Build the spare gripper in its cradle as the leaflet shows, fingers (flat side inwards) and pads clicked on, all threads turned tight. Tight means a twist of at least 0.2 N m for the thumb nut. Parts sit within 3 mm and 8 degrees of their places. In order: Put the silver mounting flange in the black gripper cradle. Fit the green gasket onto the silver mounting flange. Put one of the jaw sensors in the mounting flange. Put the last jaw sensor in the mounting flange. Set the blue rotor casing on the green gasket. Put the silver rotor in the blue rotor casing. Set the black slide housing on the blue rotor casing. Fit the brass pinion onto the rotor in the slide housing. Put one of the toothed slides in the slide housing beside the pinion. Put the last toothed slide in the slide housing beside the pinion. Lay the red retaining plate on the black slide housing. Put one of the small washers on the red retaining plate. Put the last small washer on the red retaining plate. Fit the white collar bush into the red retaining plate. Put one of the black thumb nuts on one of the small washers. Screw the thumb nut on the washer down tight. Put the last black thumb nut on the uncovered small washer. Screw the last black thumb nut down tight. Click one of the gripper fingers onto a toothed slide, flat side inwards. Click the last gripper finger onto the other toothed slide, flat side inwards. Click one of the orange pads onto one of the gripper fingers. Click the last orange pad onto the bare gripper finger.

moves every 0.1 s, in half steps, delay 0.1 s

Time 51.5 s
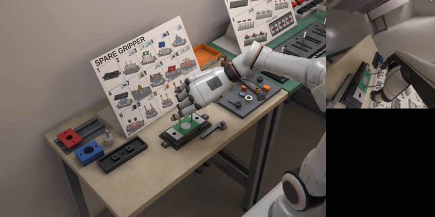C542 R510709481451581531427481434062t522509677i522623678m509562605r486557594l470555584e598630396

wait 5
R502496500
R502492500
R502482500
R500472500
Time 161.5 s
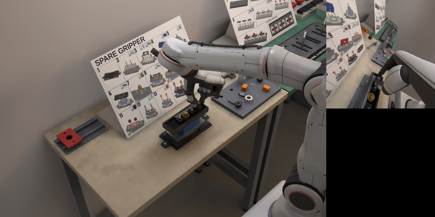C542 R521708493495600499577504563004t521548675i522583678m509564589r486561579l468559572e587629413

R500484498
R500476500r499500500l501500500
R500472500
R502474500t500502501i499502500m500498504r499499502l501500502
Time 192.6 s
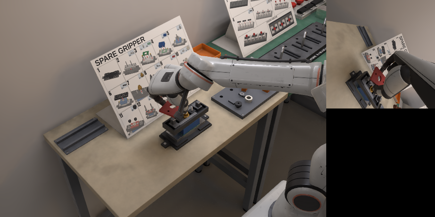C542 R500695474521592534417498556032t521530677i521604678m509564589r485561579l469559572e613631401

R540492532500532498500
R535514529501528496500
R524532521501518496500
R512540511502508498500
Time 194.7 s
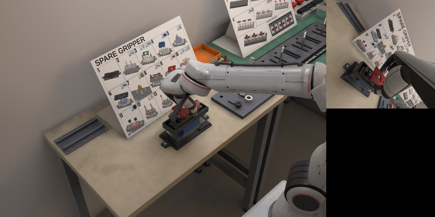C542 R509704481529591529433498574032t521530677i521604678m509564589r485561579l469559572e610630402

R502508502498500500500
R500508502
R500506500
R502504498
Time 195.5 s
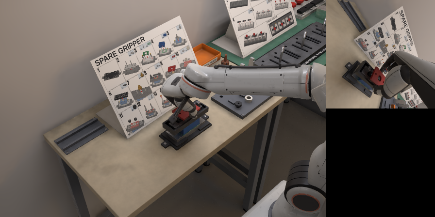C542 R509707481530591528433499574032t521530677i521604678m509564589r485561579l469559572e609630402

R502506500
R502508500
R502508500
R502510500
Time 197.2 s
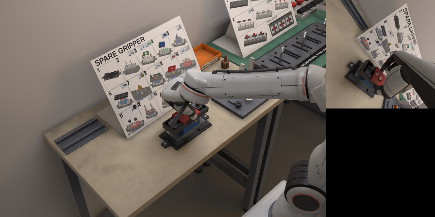C542 R509712482530591528433499574033t521530677i521605678m509564589r485561579l469559572e608630402

R502502500t500498500i500502500
Rt500497500i500502500
Rt500493500i500506500m500499505r500499502l500499502
Ri500504500m500498510r500497509l501497507
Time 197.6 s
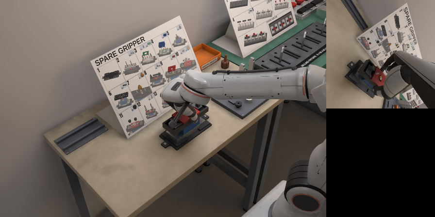C542 R509712482530591528433499574037t520527677i521608678m509564589r485561579l469559572e608630402

Rt501496500i500502500m500497511r500498506l501498505
Rm500499510r501496506l501498508
Rt501500500m500500507r501497505
Rl501499506
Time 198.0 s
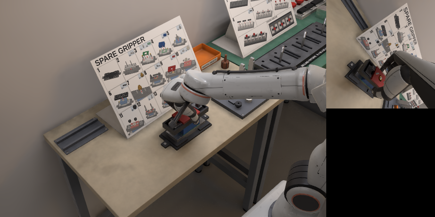C542 R509712482530591528433499574042t521522677i521611678m509561601r486558586l469557578e608630402

R502498500r500500503l501500503
R502494500m500501501r500501502
R502488500r500501502
R502480500l500500501
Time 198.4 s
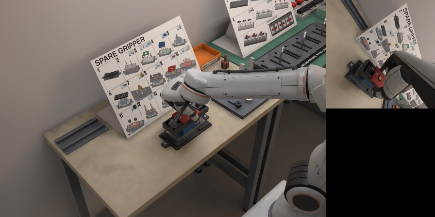C542 R509711482530591528433499574043t521522677i521611678m509562605r486556592l470556584e608630402

R502476500r499501502
R500474500
R500478500
R502488500
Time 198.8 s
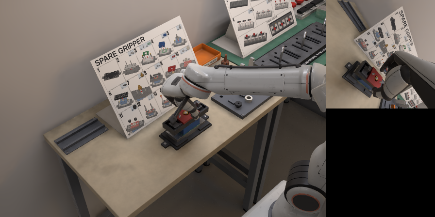C542 R509706481529591528433499574043t521522677i521611678m509562605r486557594l469556585e609630402

hold
hold
R503498507500504502500t500503500i500498500
R507494516497510504500t500509500i500492500
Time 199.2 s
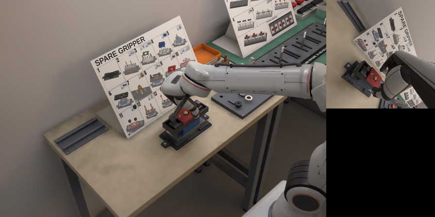C542 R509706482529591528433499574043t521522677i521611678m509562605r486557594l469556585e609630402

R512490523495518503500t500513500i500488500
R515490529495522503500t500512500i500488500
R517486538495528505500t500511500i500488500
R520484545493534507500t500511500i501488500
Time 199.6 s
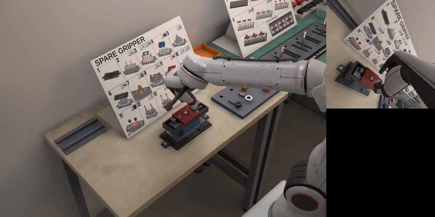C542 R512704487530593520444500583024t521535677i521599678m509562605r486557594l469556585e607630402

R521482547493536507500t500511500i501487500
R523482547495536507500t500511500i501487500
R525482548495536507500t500510500i500494500
R529484549493536507500t500505500i501494500
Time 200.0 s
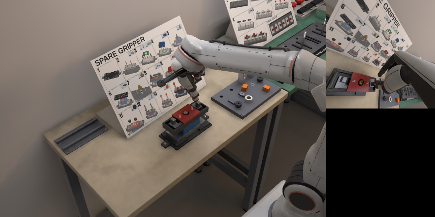C542 R516700496528596506469503595003t522548677i522583679m509562605r486557594l469556585e600629405

R533484547495536507500t500501499i500498499
R537486548495536507500t500504498i501493498m500500499r500500499l501500499
R543490549496536507500t500502500i500499500m499500500r501500500l501500500
R551494549496534507500r500500501
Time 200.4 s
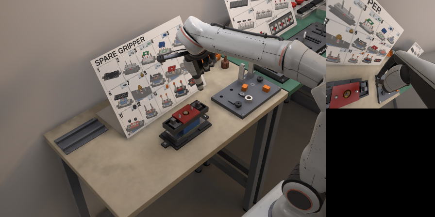C542 R523697506521598494496507600000t522553676i523577677m509562605r486557593l470556585e594629409

R560496547496534507500m500500501r500500501
R564496547498536508500
R572500549498536508500
R578502548498536508500
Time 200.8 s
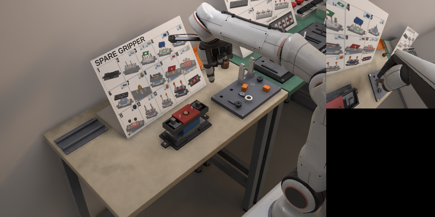C542 R536697516511598486522511597000t522554677i523579678m509562606r486557594l470556585e591629412

R584506547500536508500
R587508546500536508500
R589508546500536508500
R589508546502536509500
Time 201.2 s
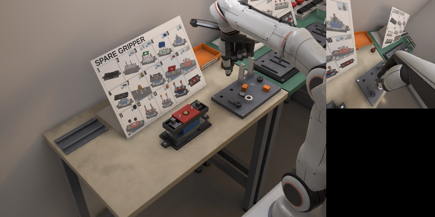C542 R553698526499599483547516587000t522554677i523579678m509562606r486557594l470556585e591629414

R591508547502536509500
R589514544500534508500
R576532540501530506500
R561554531501526504500
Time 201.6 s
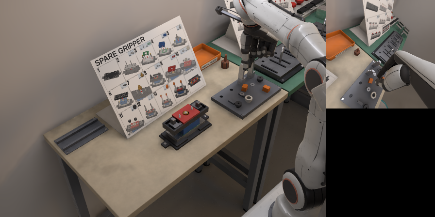C542 R572701537486598485566520572000t522554677i523579678m509562606r486557594l470556585e590629419

R535568517502516502500
R513570507
R500560498
R496548497
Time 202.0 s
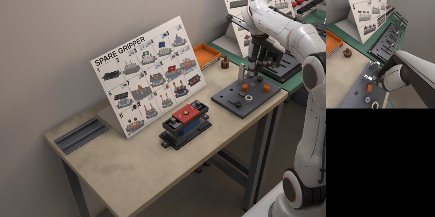C542 R578714540482597486573523565000t522554677i523579678m509562606r486557594l470556585e590630424

R498532498
R498520498
R500510498
hold
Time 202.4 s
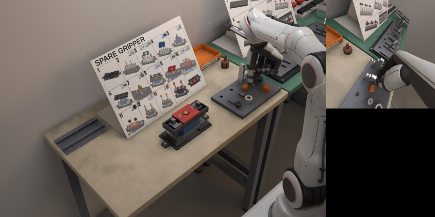C542 R578722540483598487573522565000t522554677i523579678m509562606r486557594l470556585e590630425

hold
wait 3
R498498498
hold
hold
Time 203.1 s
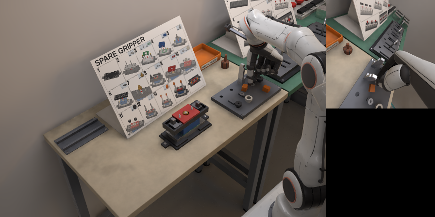C542 R578722540483598487573521565000t522554677i523579678m509562606r486557594l470556585e590630425

hold
R500500498
R498504500
R498506500
R500508500
R500506498
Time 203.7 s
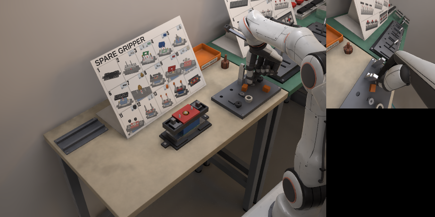C542 R577723540483598487573521565000t522554677i523579678m509562606r486557594l470556585e590630425

R500506498
R500498498
hold
hold
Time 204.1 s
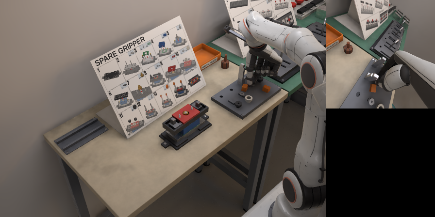C542 R578724540483598487573521565000t522554677i523578678m509562606r486557594l470556585e590630426

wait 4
R500500500
hold
R501500496
R502500492
R502500488i500501500
R505500487
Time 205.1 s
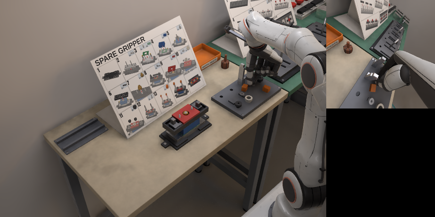C542 R578724540483598487573521565000t522554677i523579678m509562606r486557594l470556585e590630425

R505500485
R505500483
R504500482
R503500484
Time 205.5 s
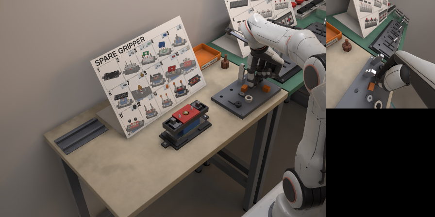C542 R578724537483598487573521565000t522554677i523579678m509562606r486557594l470556585e591630422

R505500485i499502501
R505500485
R505502485
R503502484
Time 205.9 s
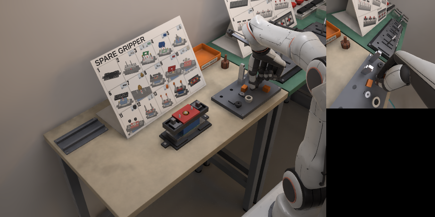C542 R579724534483598487573521565000t522554677i523579678m509562606r486557594l470556585e591629419

R503502484
R503500486
R504502489
R502502492
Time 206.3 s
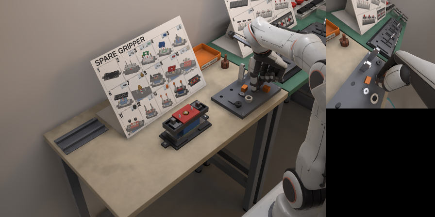C542 R580724531483598487573521565000t522554677i523579679m509562606r486557594l470556585e592629416

hold
R500500498i500502500
hold
hold
hold
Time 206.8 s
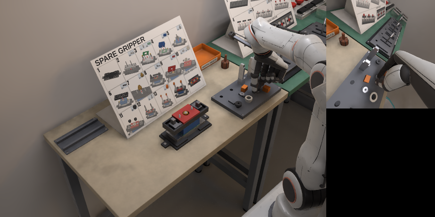C542 R580724530483598487573521565000t522554677i523579678m509562606r486557594l470556585e592629415

R500494500
R500488500i499501500
R500478498
R500468498i500499500
R500464500i500499500
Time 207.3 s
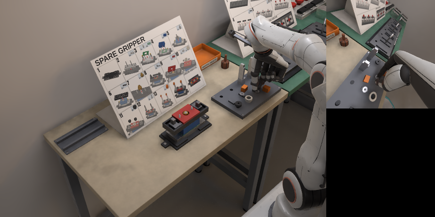C542 R580722529483598487573521565000t522554677i523581678m509562606r486557594l470556585e592629415

R500468500
R500478500
R500484500
hold
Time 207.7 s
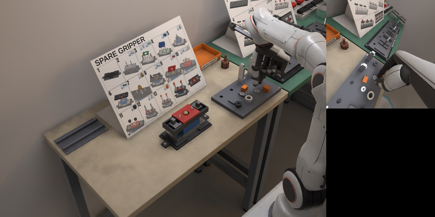C542 R580715530483598487573521565000t522554677i523580678m509562606r486557594l470556585e593629413

hold
hold
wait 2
Rt499493501i499510502
Rt499472504i498532504
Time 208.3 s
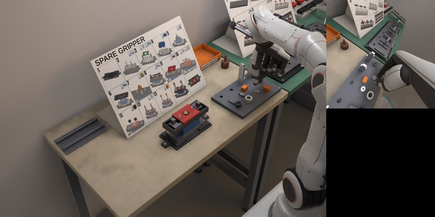C542 R580714529483598487573521565000t522554677i523580678m509562606r486557594l470556585e593629413

Rt500456503i497544502
Rt501447499i498548498
Rt501457495i501530497
Rt500473495i502520496
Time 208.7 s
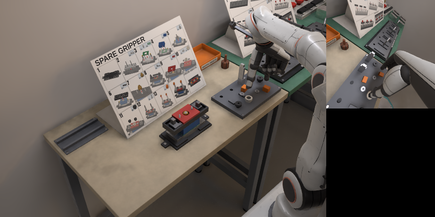C542 R580714529483598487573521565073t521503680i520632680m509562606r486557594l470556585e593629413

Ri502512497
Ri500509497
hold
R500496498t500502501i499498501
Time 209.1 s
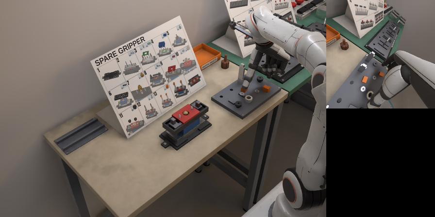C542 R580714529483598487573521565097t521485675i522645677m509562606r486557594l470556585e593629413

R500484498t500508501i500492500
R502470500t500513501i500489500
R502452500t500513501i500489500
R500438498i500488500
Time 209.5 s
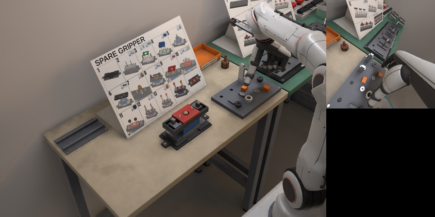C542 R580710529483598487573521565083t521493676i521634678m509562606r486557594l470556585e593629413

R500418498i500487500
R500404500t500502498i500488500
R502400500t500508499i500488498
R502402500498498498500t500510499i500488491
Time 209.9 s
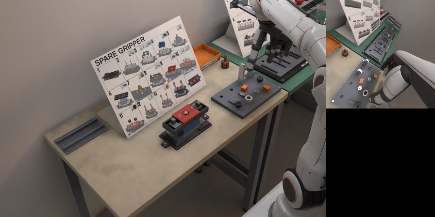C542 R580691529483598488573521565068t521502677i521619678m509562606r486557594l470556585e593629412

R500418500498492498500t500511500i501488485
R498442500500484498500t500512500i502488481
R500470500505474497500t500512497i502489488
R500490500507468495500t500511491i502490494
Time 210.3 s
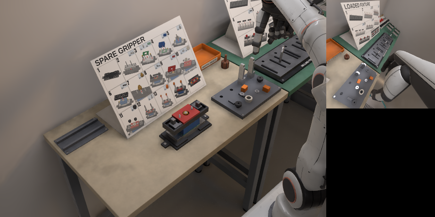C542 R580676529486598487567519571044t521516677i523601659m509562606r486557594l470556585e593629413

R502500498507466495500t501511483i501492499
R502502498507466495500t501510481
R500502500509466498500t502511487
R500502500511464498500t502510494
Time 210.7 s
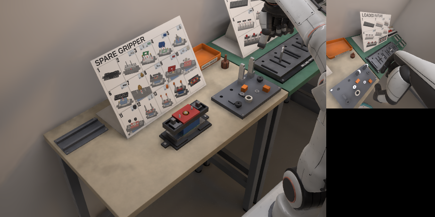C542 R581676529493599489547513587024t523531658i524592657m509562606r486557594l470556585e594629407

R502500498511466498500t501509499
R502500498511466498500t499495503i500499500
R502502500511466498500t499498499i500496499m500500498r500500498l500500498
R502502500510466500500t501503499i500499500m499500500r500500499l500499500
